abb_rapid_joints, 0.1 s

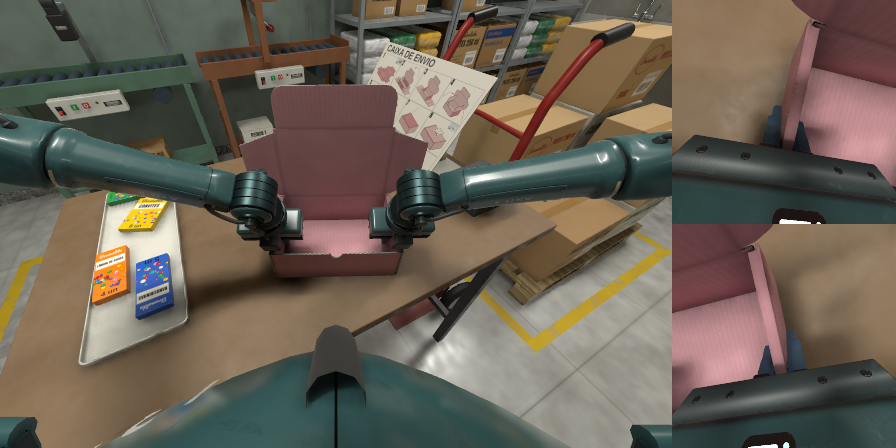R joints 98 34 -114 113 -118 65 -93, 479 -117 23, 41 1 -91, 2 -100 0, 9. L joints 102 32 -120 114 -117 63 -88, 474 119 23, 41 1 -91, 2 -100 0, 9. Torso joints 318. Base. Head 0 46. Camera 110 0 447, 70 0 -72, 0 -100 0
T_ROB_R: MoveAbsJ [97.6,34.3,-114.4,113.2,-118.4,65.4,-92.9], vmax, fine, tool0;
T_ROB_R: g_MoveTo 9.1;
T_ROB_L: MoveAbsJ [102.1,32.0,-119.8,113.9,-116.5,63.3,-87.9], vmax, fine, tool0;
T_ROB_L: g_MoveTo 9.1;
Set_torso [318.0];
Set_base [0.0,0.0,0.0];
Set_head [0.0,45.8];

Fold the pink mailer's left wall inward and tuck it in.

T_ROB_R: MoveAbsJ [98.1,35.1,-114.4,115.1,-119.7,65.6,-92.5], vmax, fine, tool0;
T_ROB_R: g_MoveTo 0.0;
T_ROB_L: MoveAbsJ [103.3,32.1,-120.2,116.6,-117.8,64.4,-84.6], vmax, fine, tool0;
T_ROB_L: g_MoveTo 0.0;
Set_torso [320.4];
Set_base [0.3,-0.1,0.0];
